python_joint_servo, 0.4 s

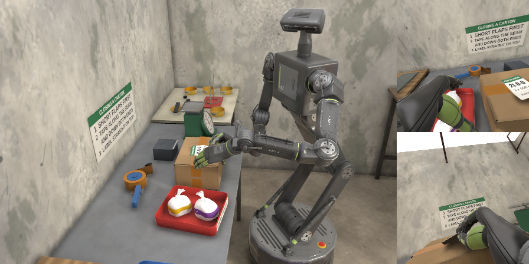R joints 12 3 -60 82 -93 -81 144, 486 -13 161, 97 11 -20, 22 -71 67, 0, tips 15 44 123, 23 51 125, 5 57 125, -10 43 56, -22 41 51. L joints 40 45 -37 93 70 -50 19, 571 186 204, 4 -49 -87, -96 22 -17, 96, tips 15 13 123, 22 -106 124, 4 -106 125, -13 -107 122, -28 -105 102. Torso joints 472. Base. Camera 954 1336 959, -25 -86 -45, -95 31 -5
right.servo_j([0.213, 0.052, -1.053, 1.435, -1.623, -1.410, 2.512])
right.gripper.move(0.000)
right.move_thumb(0.015, 0.044, 0.123)
right.move_index(0.023, 0.051, 0.125)
right.move_middle(0.005, 0.057, 0.125)
right.move_ring(-0.010, 0.043, 0.056)
right.move_little(-0.022, 0.041, 0.051)
left.servo_j([0.693, 0.785, -0.645, 1.619, 1.216, -0.869, 0.328])
left.gripper.move(0.096)
left.move_thumb(0.015, 0.013, 0.123)
left.move_index(0.022, -0.106, 0.124)
left.move_middle(0.004, -0.106, 0.125)
left.move_ring(-0.013, -0.107, 0.122)
left.move_little(-0.028, -0.105, 0.102)
torso.move(0.472)
base.move(0.000, 0.000, 0.000)

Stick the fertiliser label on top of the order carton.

right.servo_j([0.212, 0.052, -1.054, 1.440, -1.624, -1.410, 2.509])
right.move_thumb(0.016, 0.049, 0.121)
right.move_index(0.022, 0.046, 0.123)
right.move_middle(0.005, 0.056, 0.124)
right.move_ring(-0.010, 0.043, 0.055)
right.move_little(-0.021, 0.041, 0.051)
left.servo_j([0.948, 0.584, -0.864, 1.483, 1.332, -0.992, -0.103])
left.move_thumb(0.015, 0.013, 0.122)
left.move_middle(0.004, -0.106, 0.126)
left.move_ring(-0.013, -0.106, 0.121)
torso.move(0.471)
base.move(0.000, 0.000, 0.001)
